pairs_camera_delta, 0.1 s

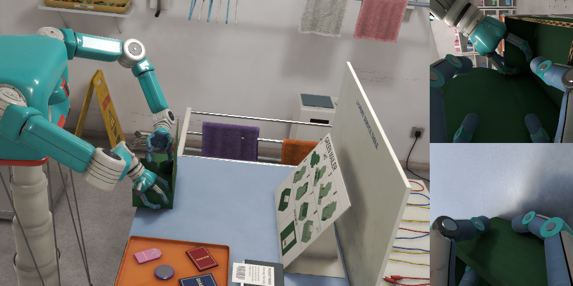R -178 193 1781, 59 72 36, -53 1 84, 38, tips 0 -23 123, 23 0 123, 0 28 124, -24 0 123. L -203 40 1901, -1 62 -78, -76 50 41, 78, tips 0 46 123, 46 0 123, 0 -46 124, -47 0 124. Base. Camera 1087, 9 -87 -49

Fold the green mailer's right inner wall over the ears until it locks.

R: position x=+1 y=+14 z=+5 rotation rx=-0.9 ry=+2.3 rz=-2.3 grip=-16 thumb thumb_x=+0 thumb_y=+1 thumb_z=+0 index index_x=-1 index_y=+0 index_z=+0 middle middle_x=+0 middle_y=-11 middle_z=-3 ring ring_x=+1 ring_y=+0 ring_z=+0 | L: position x=-3 y=+10 z=+8 rotation rx=-0.3 ry=-0.7 rz=+0.9 grip=+10 thumb thumb_x=+0 thumb_y=+9 thumb_z=-1 index index_x=+0 index_y=+0 index_z=+0 middle middle_x=+0 middle_y=+0 middle_z=+0 ring ring_x=-11 ring_y=+0 ring_z=-1 | base forward=+0 left=+0 turn_left=+0.0
